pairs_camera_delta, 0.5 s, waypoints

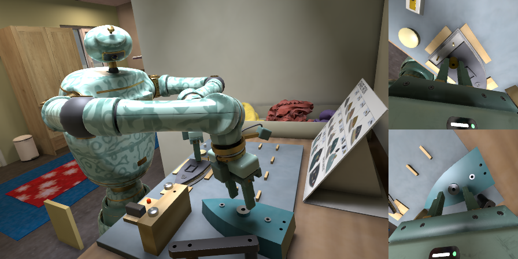R 108 155 513, 27 88 39, 53 20 -82, 44. L 13 100 845, 12 94 32, 12 31 -94, 21. Base. Camera 1226, -13 -94 -31

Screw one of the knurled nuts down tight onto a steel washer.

R: position x=+0 y=+0 z=+0 | L: position x=+1 y=+1 z=+1 rotation rx=+8.3 ry=+64.0 rz=+21.1 grip=-10 | base forward=+0 left=+0 turn_left=+0.0
